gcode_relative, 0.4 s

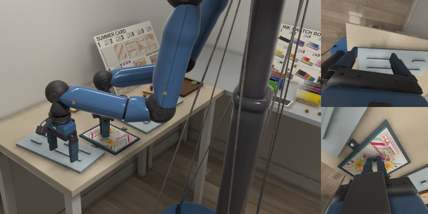R 400 110 26, 0 0 -100, 72 -69 0, 18. L 422 341 72, -1 0 -100, 97 -23 0, 94. Base. Camera -244 1160 810, 32 -82 -48, -92 -39 5

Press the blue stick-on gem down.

T1 G91 G1 X-7.5 Y8.0 Z-1.3
